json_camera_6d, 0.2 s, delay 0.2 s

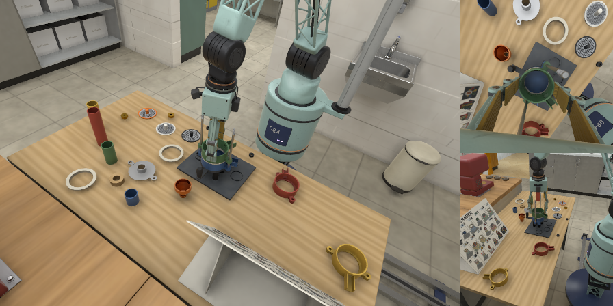R -51 -25 910, -11 71 70, 21 -67 71, 94. Base. Camera 774, 11 -71 -70
{"arm": {"position": [-0.051, -0.025, 0.910], "rotation": [-0.973, -0.219, 0.075, 0.206, -0.672, 0.712], "gripper": 0.094}, "base": [0.000, 0.000, 0.000]}

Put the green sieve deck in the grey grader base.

{"arm": {"position": [-0.051, -0.025, 0.910], "rotation": [-0.973, -0.220, 0.075, 0.207, -0.672, 0.711], "gripper": 0.107}, "base": [0.000, 0.000, 0.000]}
